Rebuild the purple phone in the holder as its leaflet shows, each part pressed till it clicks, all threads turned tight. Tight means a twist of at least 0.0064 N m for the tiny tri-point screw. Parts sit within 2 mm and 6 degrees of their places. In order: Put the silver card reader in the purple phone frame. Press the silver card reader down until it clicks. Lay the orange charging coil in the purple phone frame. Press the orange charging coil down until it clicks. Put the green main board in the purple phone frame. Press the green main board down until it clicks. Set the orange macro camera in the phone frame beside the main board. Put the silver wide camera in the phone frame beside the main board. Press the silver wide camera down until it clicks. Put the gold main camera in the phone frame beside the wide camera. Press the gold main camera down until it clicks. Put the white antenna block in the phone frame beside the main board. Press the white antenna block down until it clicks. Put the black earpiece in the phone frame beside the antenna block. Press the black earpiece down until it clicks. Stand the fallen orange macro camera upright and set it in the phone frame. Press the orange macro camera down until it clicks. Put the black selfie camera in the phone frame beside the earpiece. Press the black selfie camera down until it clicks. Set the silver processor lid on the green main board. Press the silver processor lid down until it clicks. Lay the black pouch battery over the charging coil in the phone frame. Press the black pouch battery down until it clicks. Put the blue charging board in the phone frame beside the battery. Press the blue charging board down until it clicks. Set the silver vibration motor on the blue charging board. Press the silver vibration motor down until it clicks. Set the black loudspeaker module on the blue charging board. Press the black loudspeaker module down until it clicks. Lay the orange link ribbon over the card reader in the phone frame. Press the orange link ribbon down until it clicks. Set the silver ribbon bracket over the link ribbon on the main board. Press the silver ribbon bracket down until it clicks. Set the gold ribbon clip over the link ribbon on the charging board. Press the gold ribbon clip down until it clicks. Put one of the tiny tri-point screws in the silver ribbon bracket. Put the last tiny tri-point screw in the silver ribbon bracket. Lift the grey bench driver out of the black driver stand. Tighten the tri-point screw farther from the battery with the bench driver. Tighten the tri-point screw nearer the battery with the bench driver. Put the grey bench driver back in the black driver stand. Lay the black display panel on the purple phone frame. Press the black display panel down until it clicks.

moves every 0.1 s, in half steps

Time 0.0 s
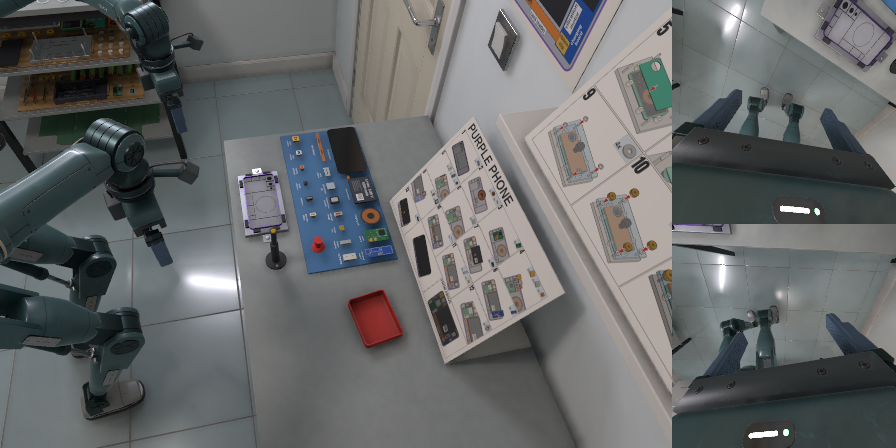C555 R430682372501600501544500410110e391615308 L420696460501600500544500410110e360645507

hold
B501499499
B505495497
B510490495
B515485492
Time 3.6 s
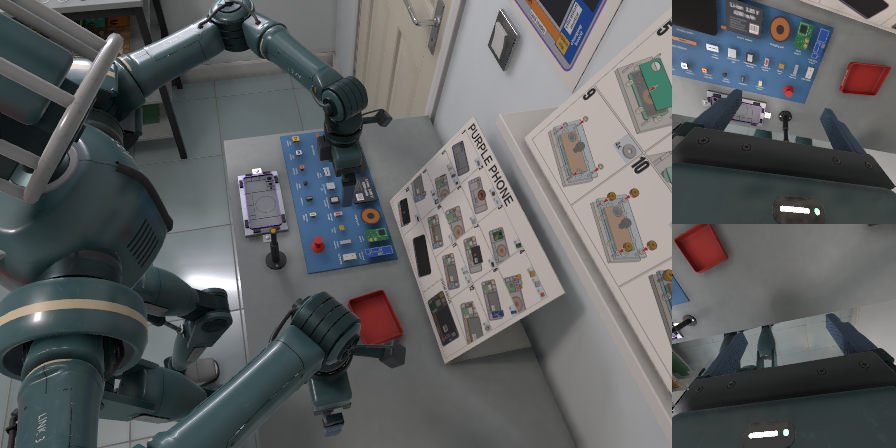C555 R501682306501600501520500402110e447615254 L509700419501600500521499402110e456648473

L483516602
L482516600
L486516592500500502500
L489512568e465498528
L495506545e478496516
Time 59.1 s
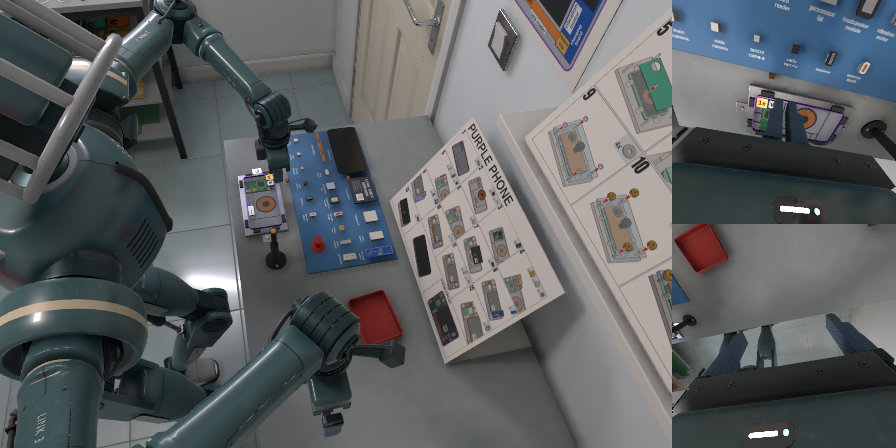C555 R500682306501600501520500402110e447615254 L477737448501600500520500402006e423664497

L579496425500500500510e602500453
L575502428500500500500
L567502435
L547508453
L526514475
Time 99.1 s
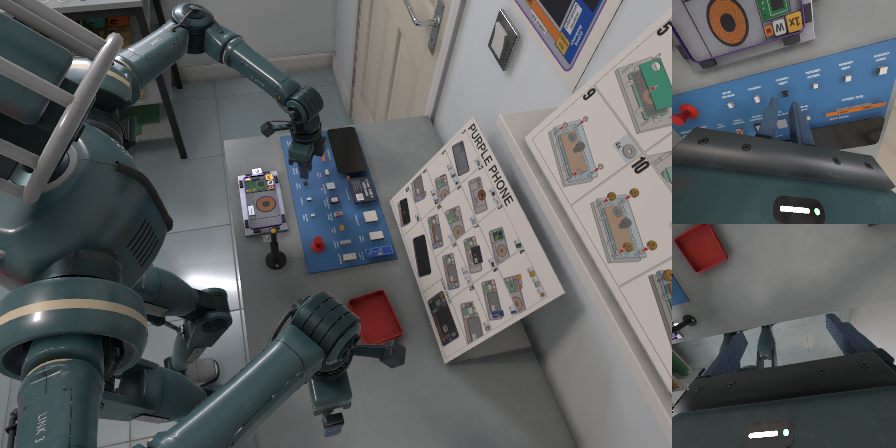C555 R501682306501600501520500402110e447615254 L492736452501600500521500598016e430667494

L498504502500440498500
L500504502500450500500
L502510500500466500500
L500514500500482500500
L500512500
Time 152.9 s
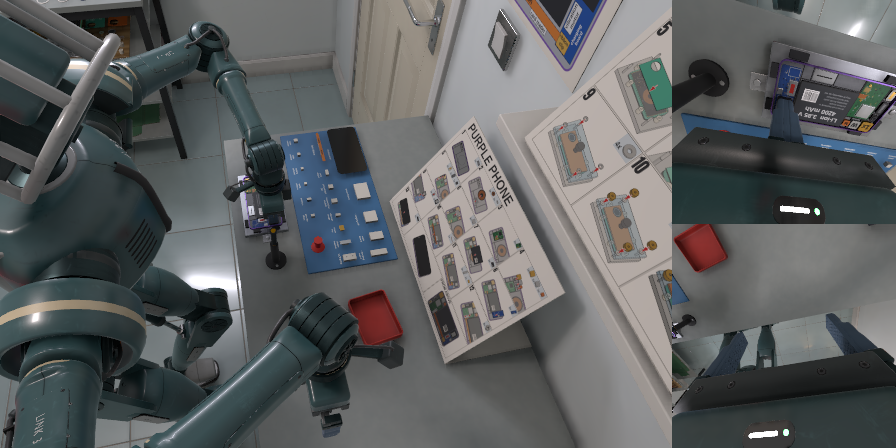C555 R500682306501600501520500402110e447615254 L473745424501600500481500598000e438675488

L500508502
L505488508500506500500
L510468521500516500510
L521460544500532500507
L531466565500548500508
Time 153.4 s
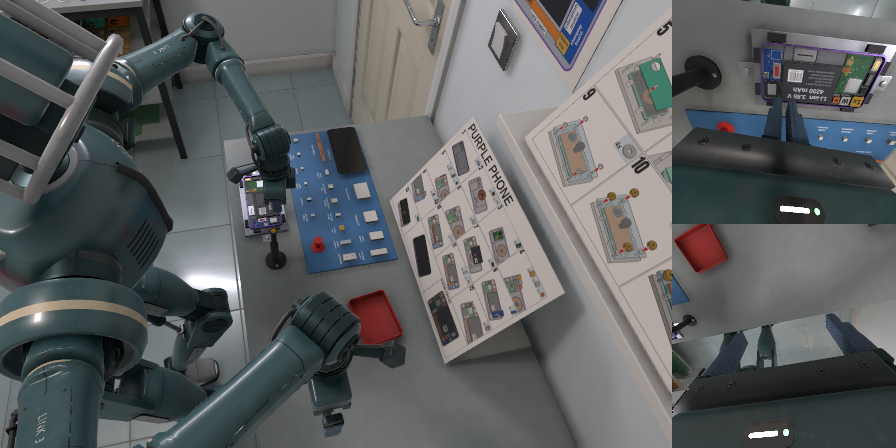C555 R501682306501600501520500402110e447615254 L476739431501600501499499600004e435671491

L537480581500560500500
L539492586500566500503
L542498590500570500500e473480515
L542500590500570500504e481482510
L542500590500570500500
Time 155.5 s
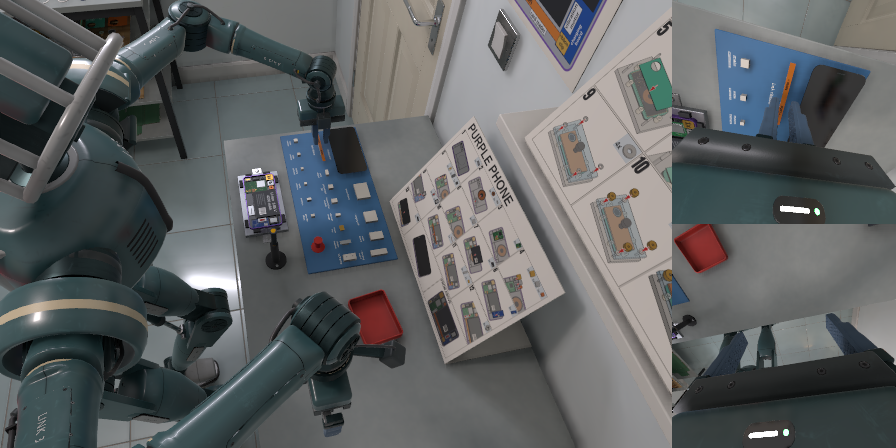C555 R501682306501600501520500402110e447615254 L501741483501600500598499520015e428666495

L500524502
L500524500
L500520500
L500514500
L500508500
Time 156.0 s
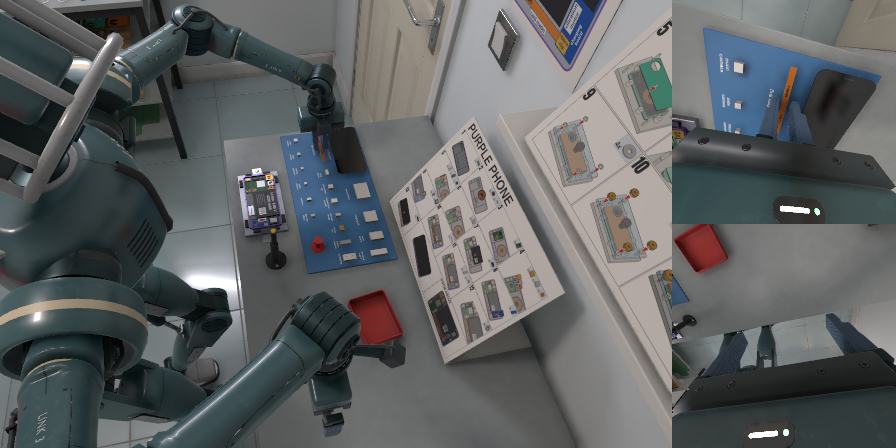C555 R501682306501600501520500402110e447615254 L501747484501600500598499520015e429669494

hold
hold
L500500500498500502492
hold
L500500500500500500500
hold
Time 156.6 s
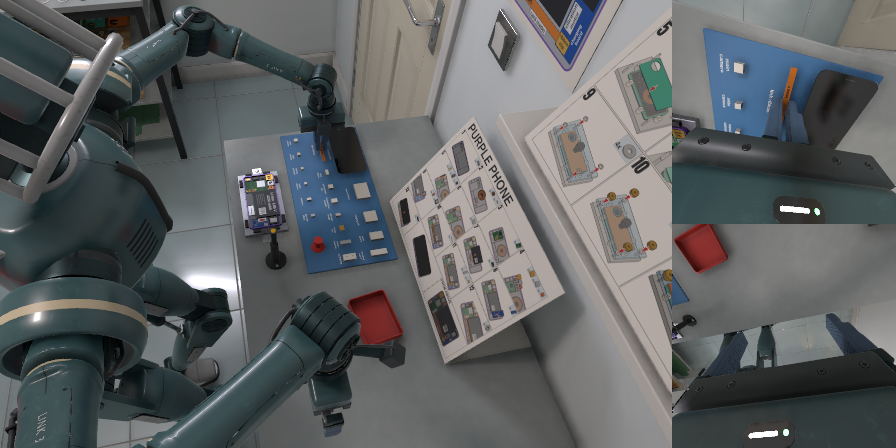C555 R501682306501600501520500402110e447615254 L501747484500600500598500520007e430669494

hold
hold
L502490500
L500478496
L488466485
L475460470
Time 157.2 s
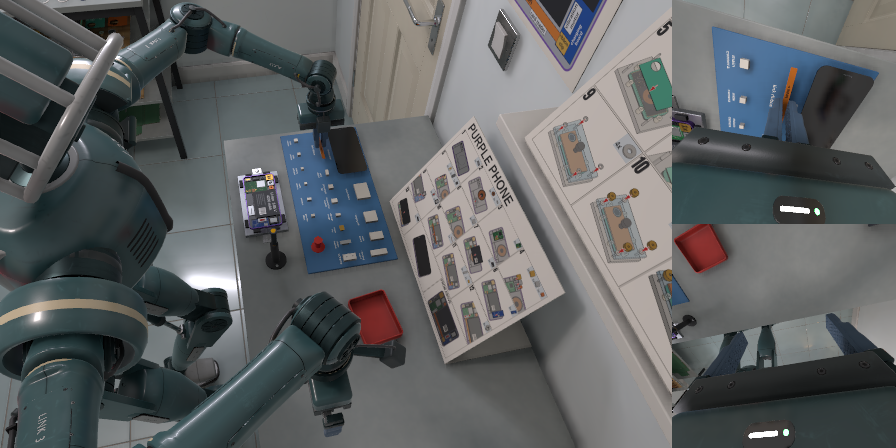C555 R501682306501600501520500402110e447615254 L500742482501600500598499520007e428667495

L459466450
L442478430e463480516
L433488421
L429496415
L429500415
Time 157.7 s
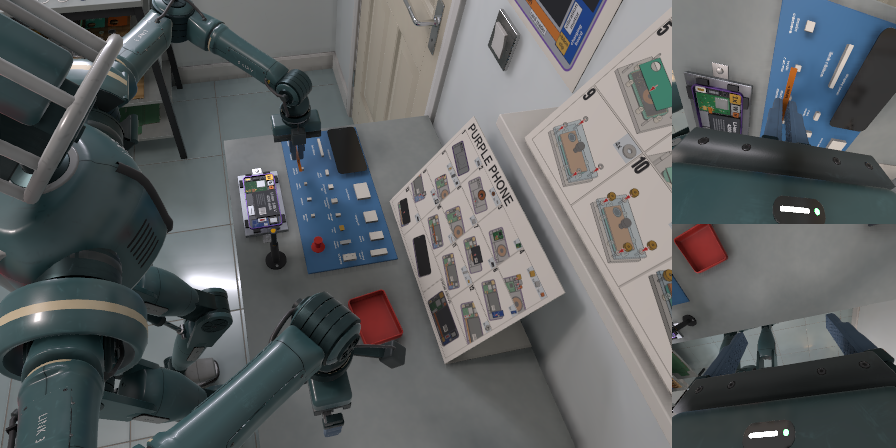C555 R501682306501600501520500402110e447615254 L484737464501600500598499520007e419664499

L429502415
L429504415
L431506419
L435514422
L445520433
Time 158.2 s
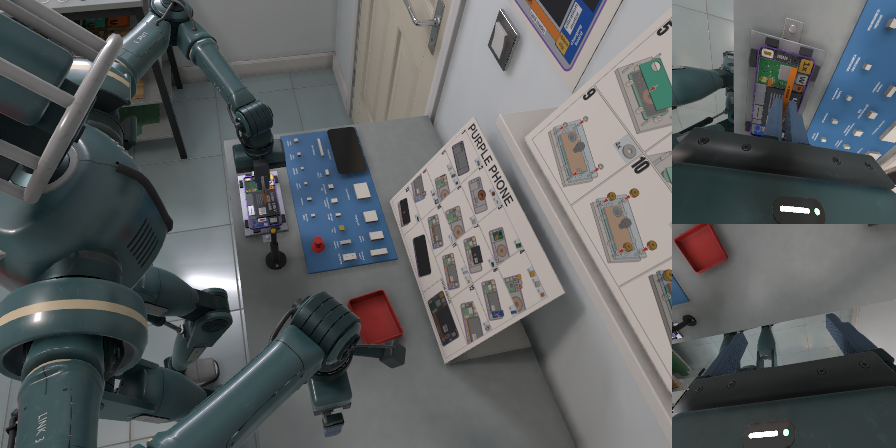C555 R501682306501600501520500402110e447615254 L465739441501600500598499520007e419666499

L463524456
L481524476
L493518491
L498510498
hold
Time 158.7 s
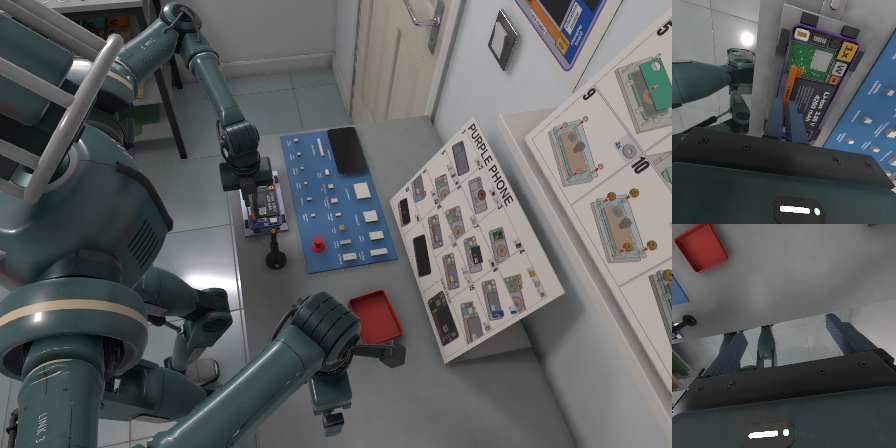C555 R501682306501600501520500402110e447615254 L459744435501600500598499520007e422670497

hold
hold
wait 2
L502504500502500498500
L502508500
hold
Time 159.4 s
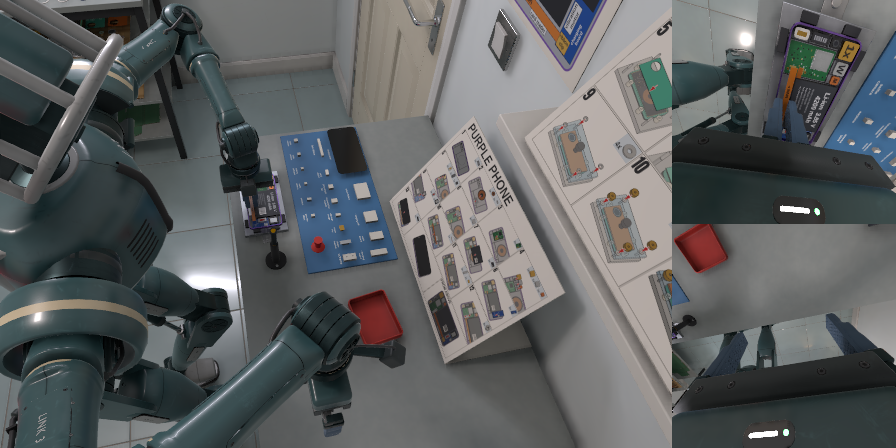C555 R501682306501600501520500402110e447615254 L460745435502600500598498520007e422670497

L500504500
hold
L500502500500500500505
hold
hold
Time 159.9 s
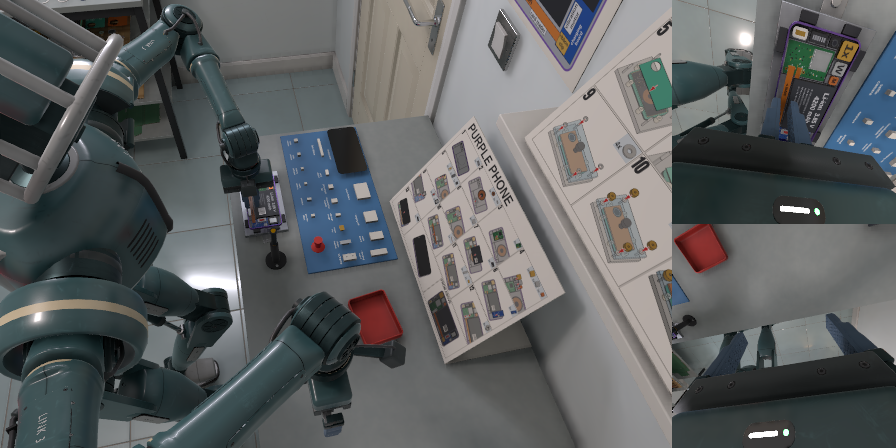C555 R501682306501600501520500402110e447615254 L460745435502600500598498520012e422670497

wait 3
L498496500
L496492498
L490494497e500492500
L481498496
L486504497
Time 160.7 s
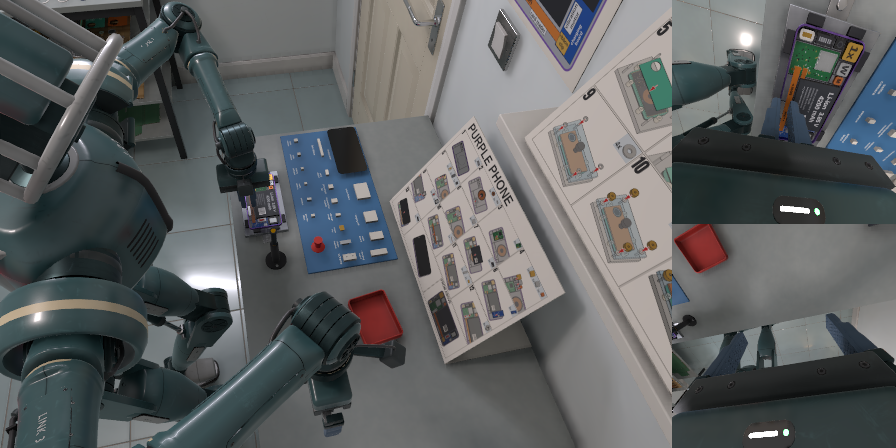C555 R501682306501600501520500402110e447615254 L457744434502600500598498520012e421669497

L494512499
L500516500
L502516500
L500522502
L500530502
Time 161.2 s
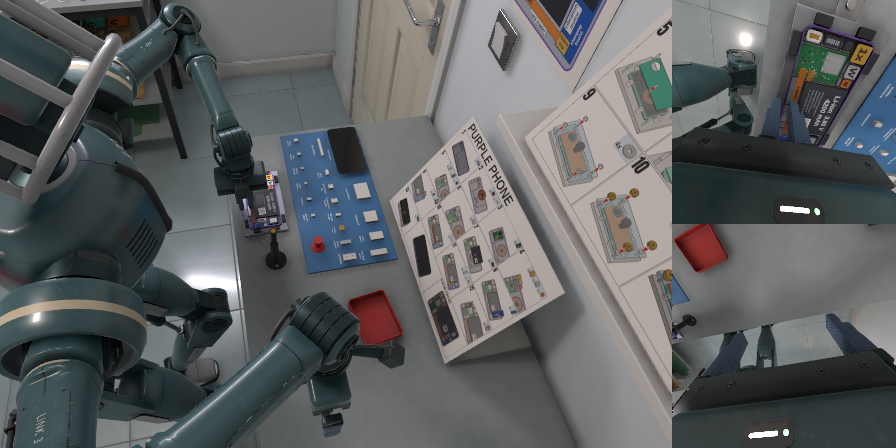C555 R500682306501600501520500402110e447615254 L456746434502600501598497520011e421670497

L500530502
hold
hold
hold
L500520502
L502508500
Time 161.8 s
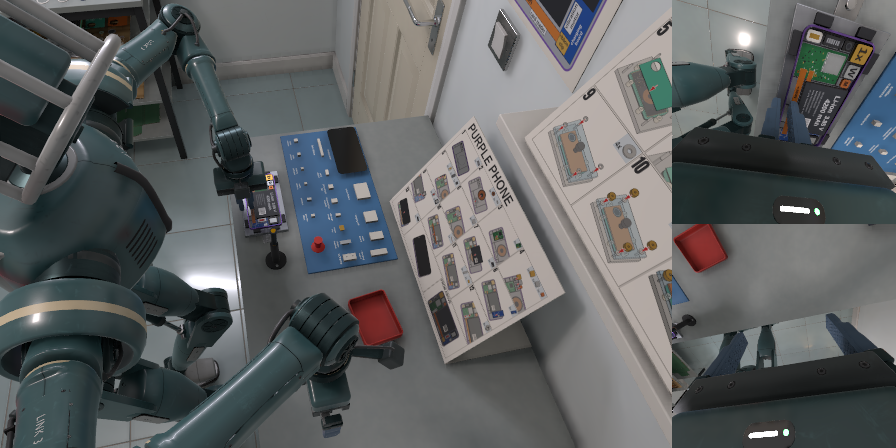C555 R500682306501600501520501402110e447615254 L456746434503600501598497520011e421670497

L508488497500494502500
L519466494500486500500
L541456484498472500500
L562462475498454502500
L579478468500442502500e575496466
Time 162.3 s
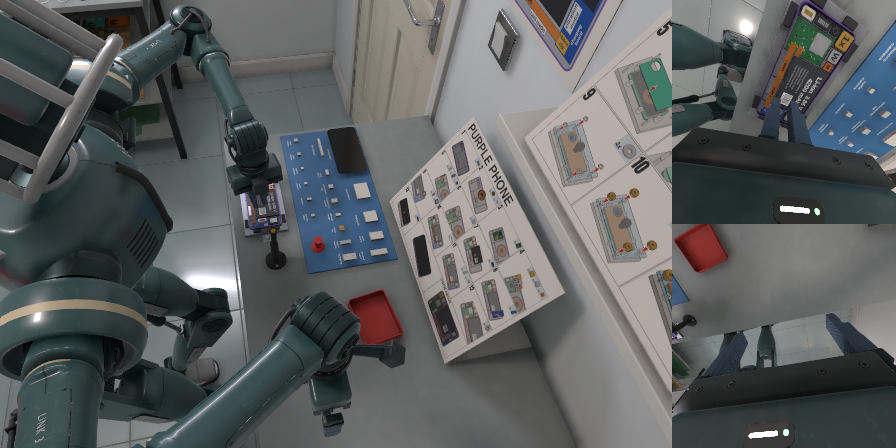C555 R501682306501600501520500402110e447615254 L467738430501600500589499546012e428669495

L587490465500434500503
L591496462500430500500
L591500462500430500500
L591502462500432500500
L591502464500432498500
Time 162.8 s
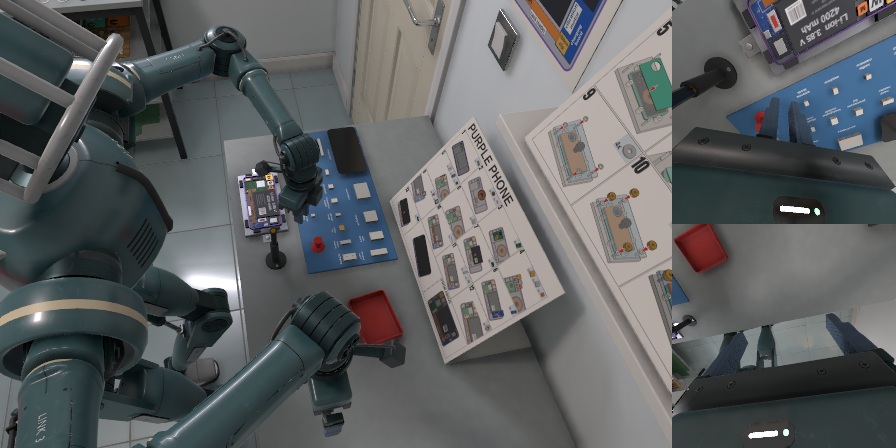C555 R501682306501600501520500402110e447615254 L492737419500600501542499591015e448672481

L591500464500430498500
L589500464500432498500
L581504467500438498500
L570506473500448498500
L546510483500464498500
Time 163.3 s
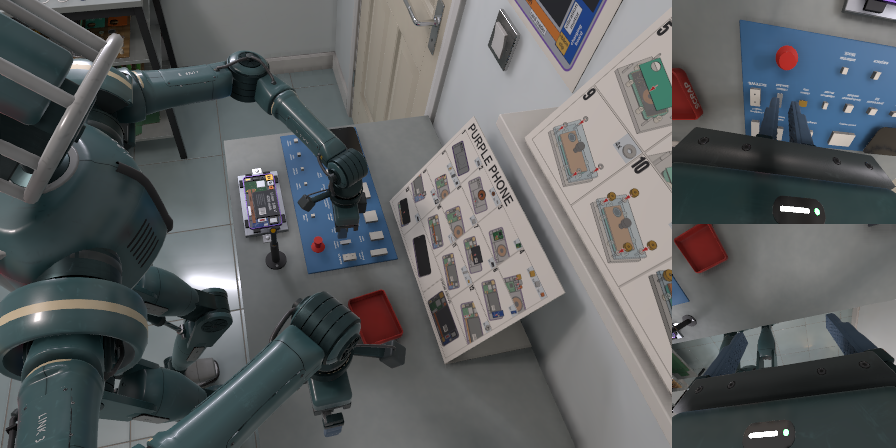C555 R501682306501600501520500402110e447615254 L514738410500600500486500599015e461674465

L525514491500480498500
L512512497
L502508500
hold
L500502502
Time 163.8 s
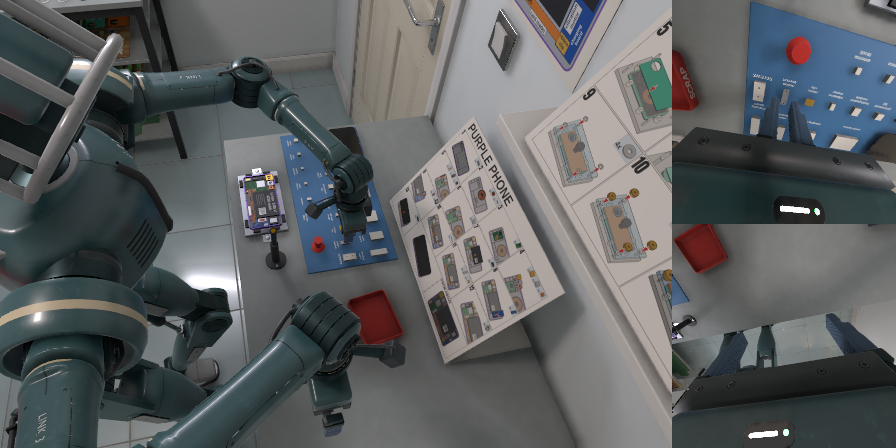C555 R501682306501600501520500402110e447615254 L516740409501600500481500598015e462676462

hold
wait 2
L498510500
L496520500
L498524500
L500524502
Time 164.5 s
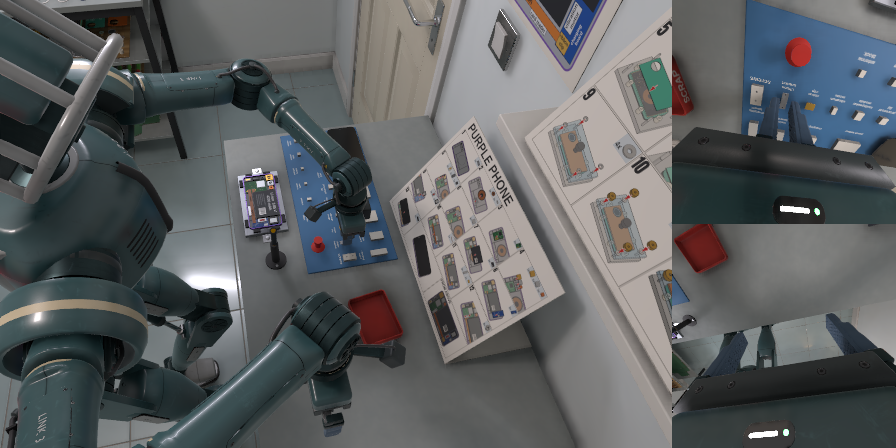C555 R501682306501600501520500402110e447615254 L515743409501600500481500598015e462678462

L500520500
L500516500
L500508500
hold
L500500500502500500493
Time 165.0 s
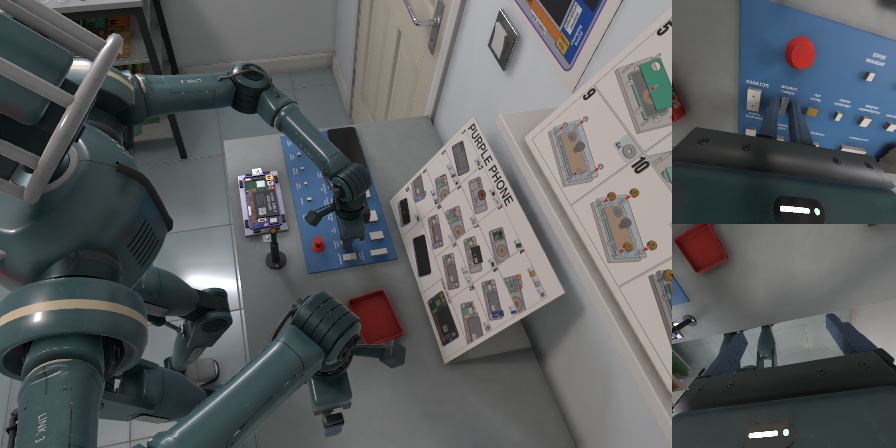C555 R501682306501600501520500402110e447615254 L515747409501600500481500598015e462679461

hold
hold
hold
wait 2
L500492500
L498482500
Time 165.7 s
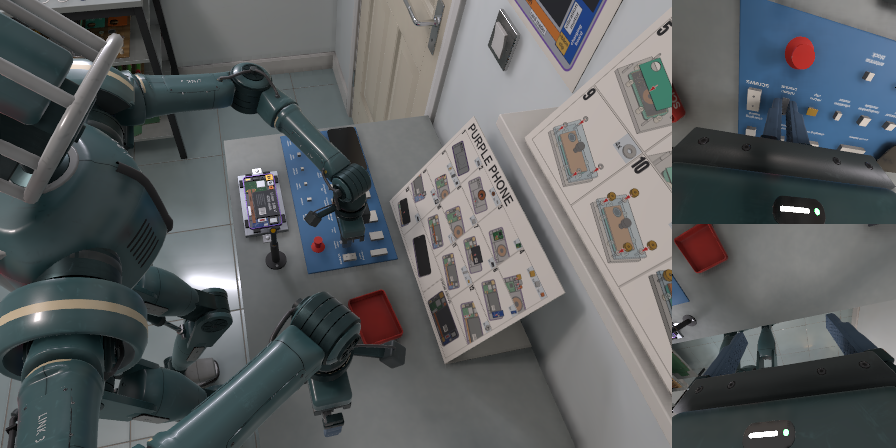C555 R501682306501600501520500402110e447615254 L515746409501600501481499598008e462679461

L491470507
L477464514
L455466529
L434474541e459480565
L423486550e445482572
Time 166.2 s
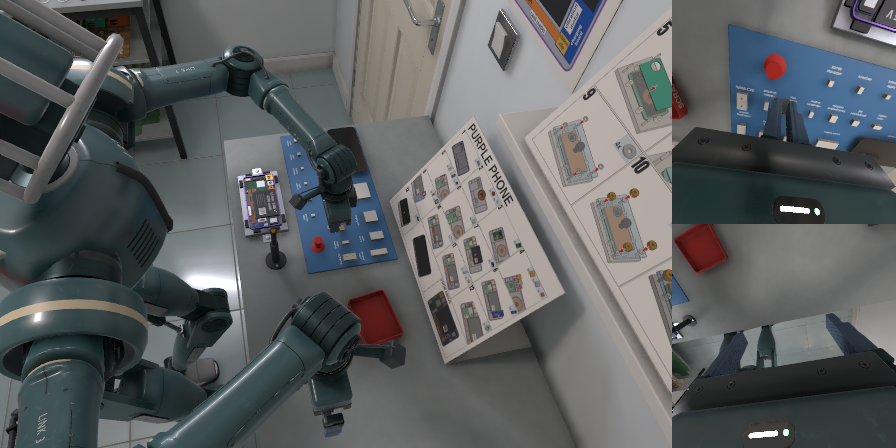C555 R501682306501600501520500402110e447615254 L506738416501600501481499598008e456674471

L415494553500500500500
L413498553
L413500555
L413500555
L413502553
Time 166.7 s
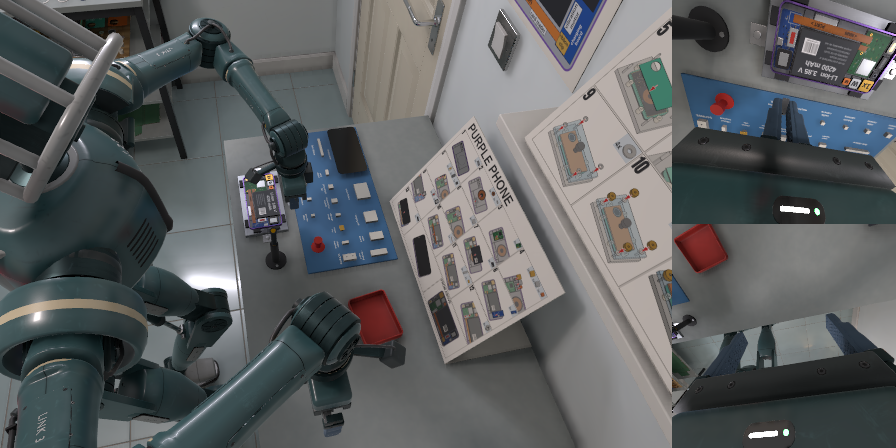C555 R501682306501600501520501402110e447615254 L483737431502600501481500598008e436672490

L413504555
L417508553
L425516548500500500500
L436522539
L458524525
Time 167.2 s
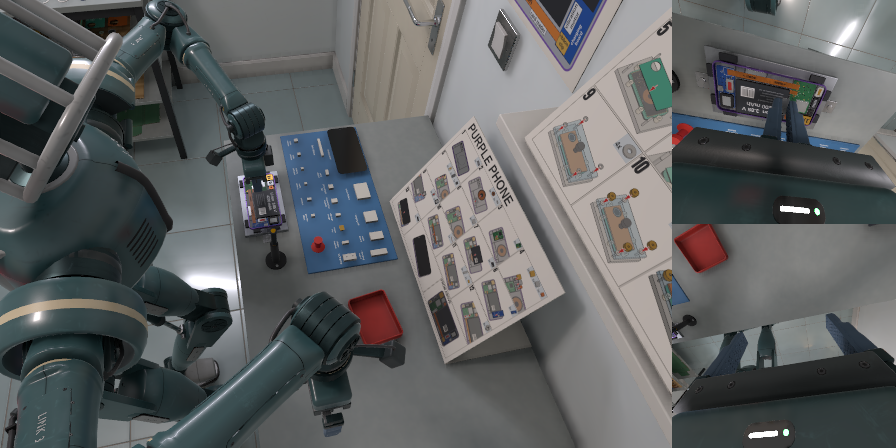C555 R500682306501600501520501402110e447615254 L461740444502600501481500598008e412669500

L481520512
L492514505
L498510502
hold
hold
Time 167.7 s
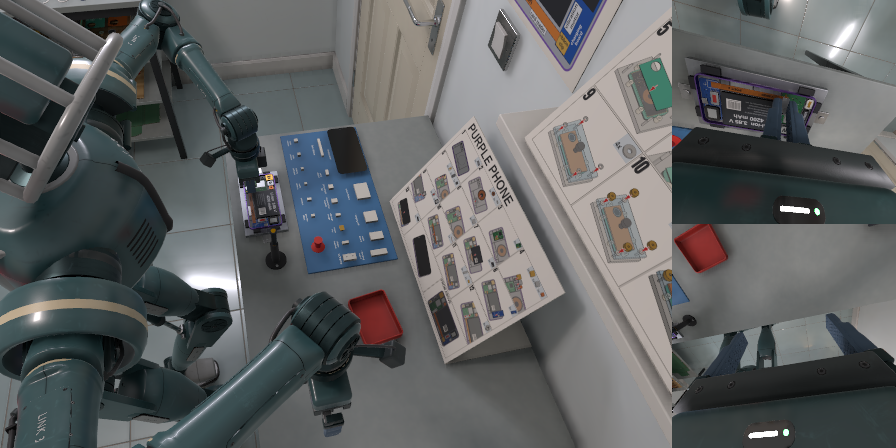C555 R501682306501600501520500402110e447615254 L459744446502600501481500598008e409669500

hold
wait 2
L500504500
L500508500498500502500
hold
L500504500
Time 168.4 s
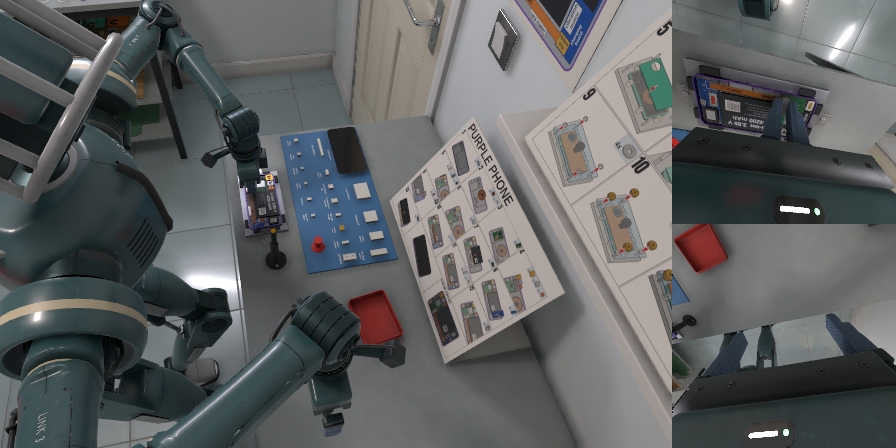C555 R501682306501600501520500402110e447615254 L459745446501600500481500598008e410670500

hold
L500502500500500500505
hold
hold
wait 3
L500494500
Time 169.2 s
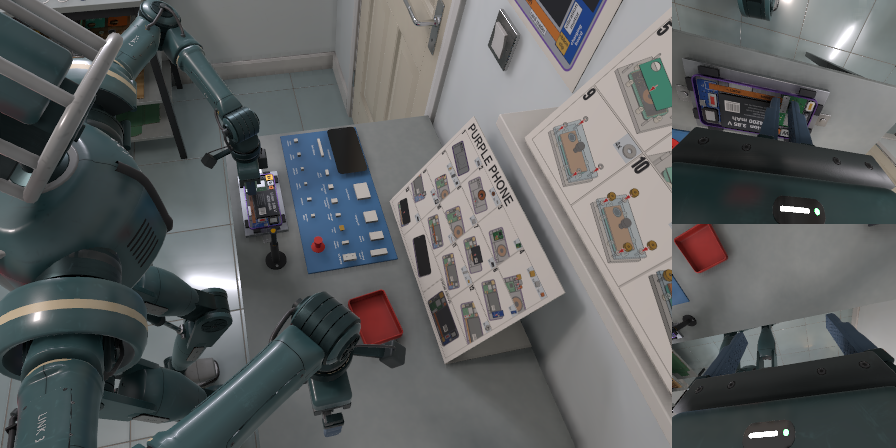C555 R501682306501600501520500402110e447615254 L459745446501600500481500598013e410670500

L500490502
L496494504
L492498505
L494500505
hold
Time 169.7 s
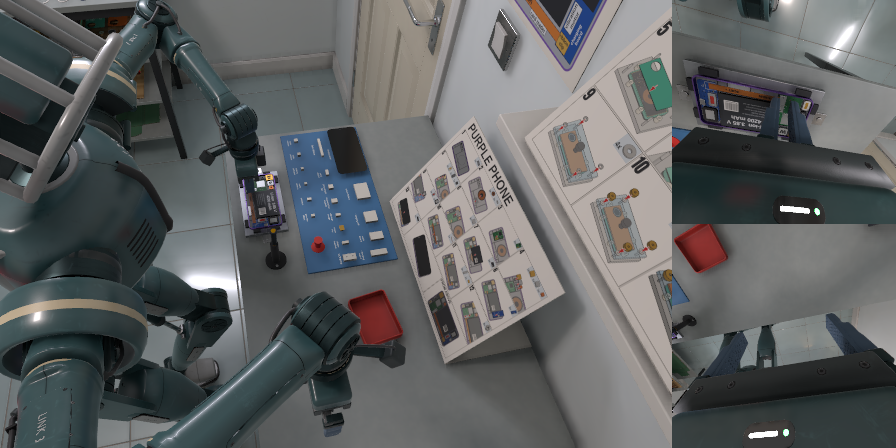C555 R501682306501600501520500402110e447615254 L458744447501600500481500598013e408669501

hold
L500500500500500500487
hold
hold
hold
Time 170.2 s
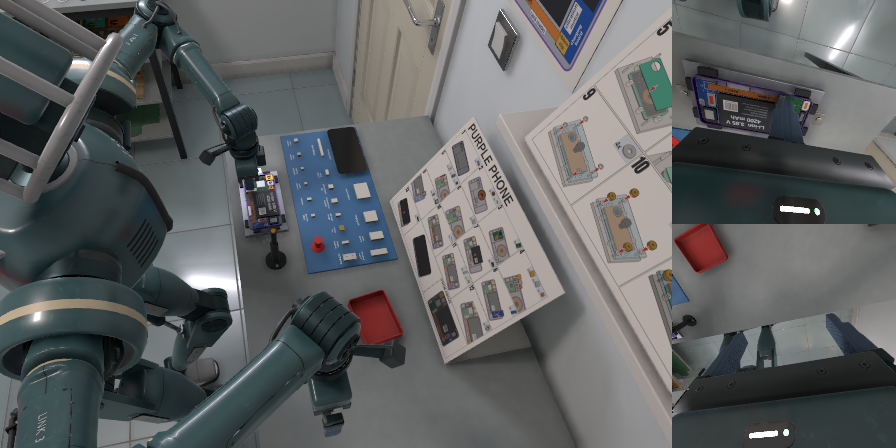C555 R501682306501600501520500402110e447615254 L458744447501600500481500598000e408669501

L500502500
L500504500
L500508500
L500512500
L500516500
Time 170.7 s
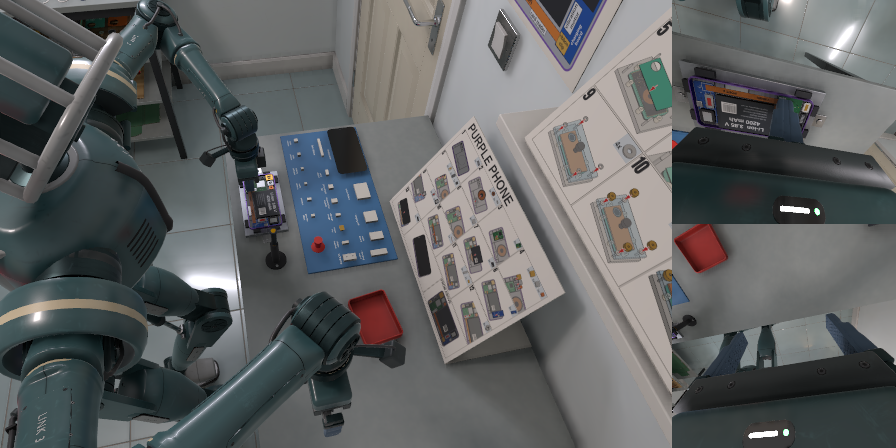C555 R501682306501600501520500402110e447615254 L458746447501600500481500598000e408670500

L500520500
L500528500
hold
L498528500
hold
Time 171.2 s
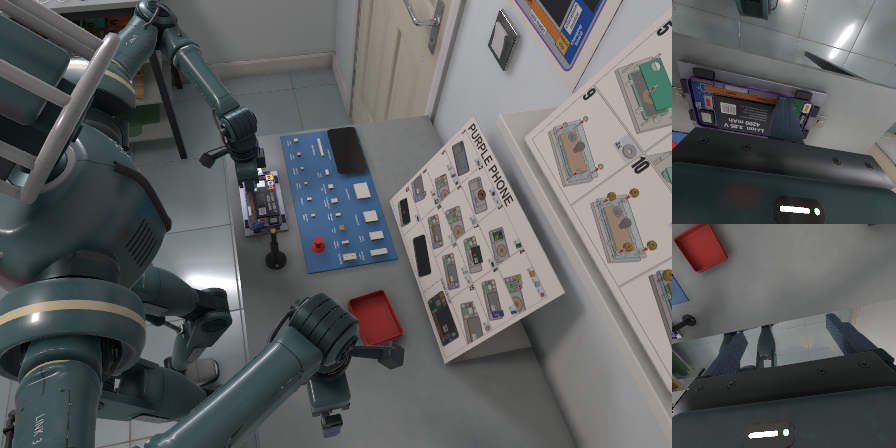C555 R500682306501600501520501402110e447615254 L458746447502600500481500598000e408670500

hold
L500518500
L502506500
L510484495
L525462487500500500510e522488500
L550458475500500500508e552490493
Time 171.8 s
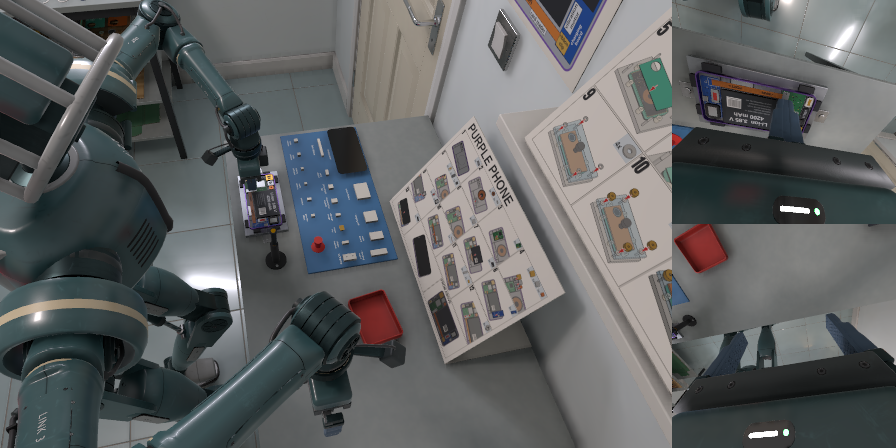C555 R501682306501600501520500402110e447615254 L460742446501600500481500598002e411669500

L573468464500500500508
L590482456
L598492453500500500509
L599498451
L599500451500500498504
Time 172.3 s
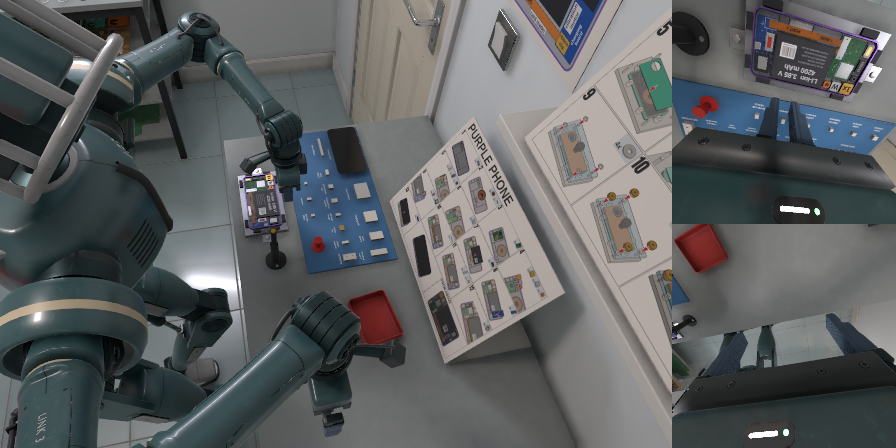C555 R501682306501600501520500402110e447615254 L484737434500600500481500598015e435672491

L599502451
L600502453
L592502456
L580504461e560498437
L558510474
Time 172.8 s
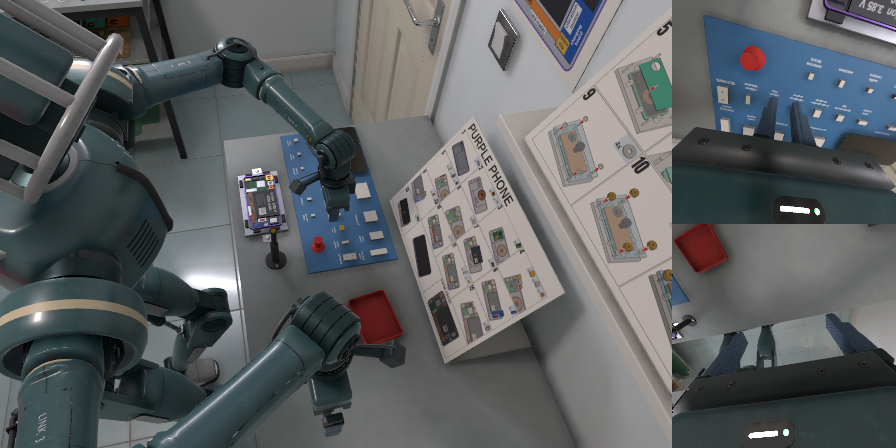C555 R501682306501600500520500402110e447615254 L509738421500600500481500598019e455673473

L533514486502500498503
L512514495
L502510500
hold
hold
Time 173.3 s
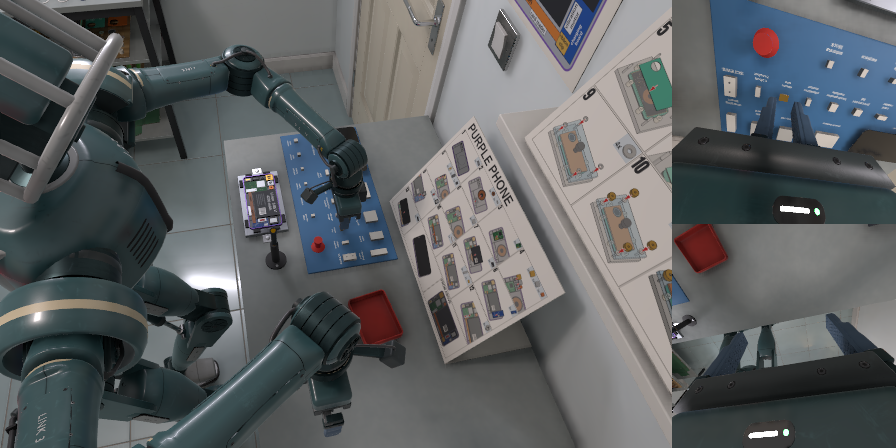C555 R501682306501600501520500402110e447615254 L513740419501600501481500598022e458674469

hold
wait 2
L500508498
L500518498
L500524500
L498524500
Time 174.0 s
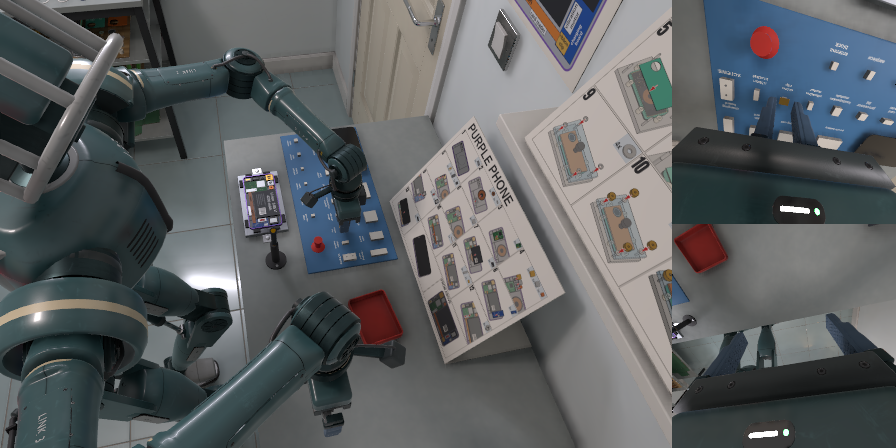C555 R501682306501600501520500402110e447615254 L513744419501600501481500598022e458676469

L498520500
L500514500
L500508500
hold
hold
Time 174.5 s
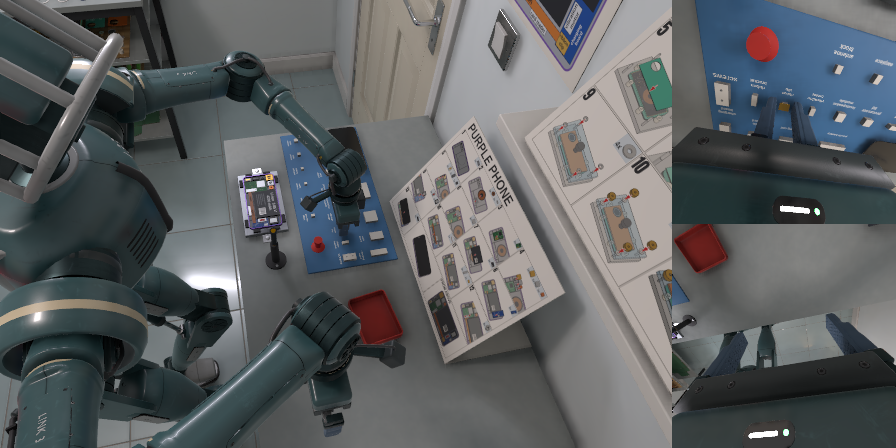C555 R501682306501600501520500402110e447615254 L513747419501600501481500598022e458677468

L500500500500500500489
hold
hold
hold
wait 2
L500490500
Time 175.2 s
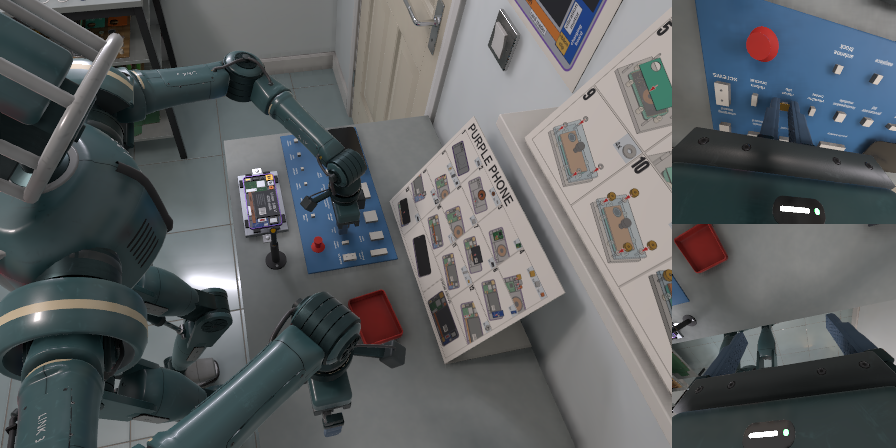C555 R501682306501600501520500402110e447615254 L513747419501600501481500598013e458677468

L498480500
L486468501
L466462502
L436466503
L412476505
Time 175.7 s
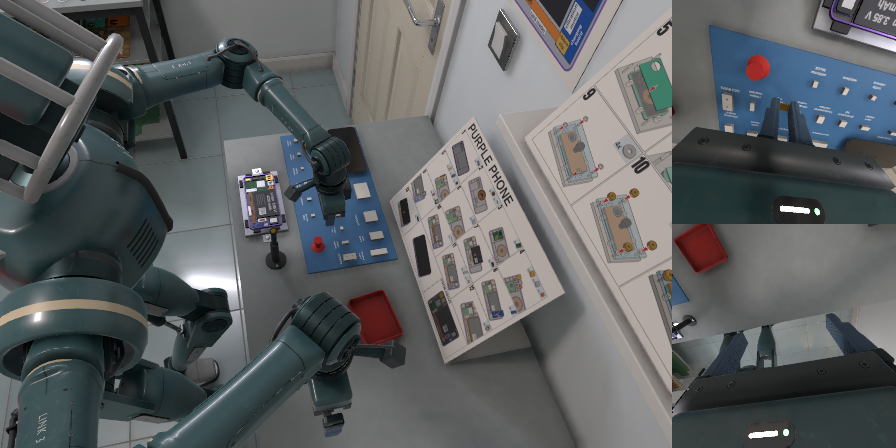C555 R501682306501600501520500402110e447615254 L503738420502600501481500598013e454674474

L398488507
L390496506
L388500506
L390504506498500502500
L400514507
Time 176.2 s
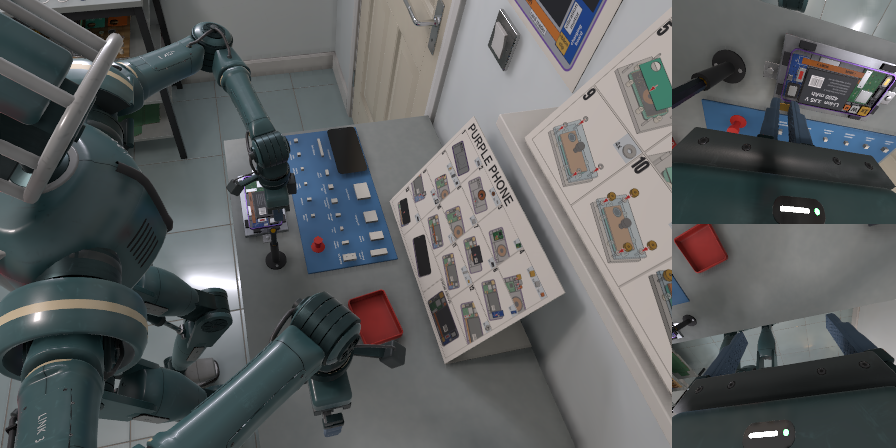C555 R501682306501600501520500402110e447615254 L473738422502600500481500598013e440674487

L412522505e460504522
L440524502
L468524501
L486520501
L496512500
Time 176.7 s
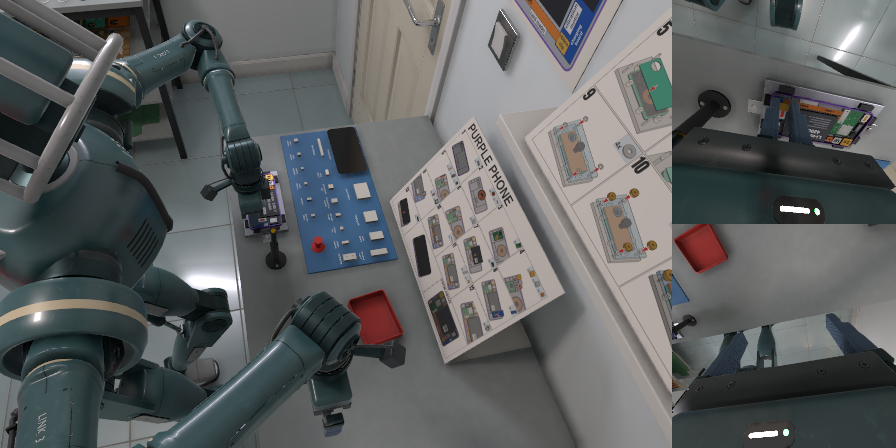C555 R501682306501600501520500402110e447615254 L462743422501600500481500598013e433676491

hold
hold
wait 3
L500504500
L500508500
L500508500
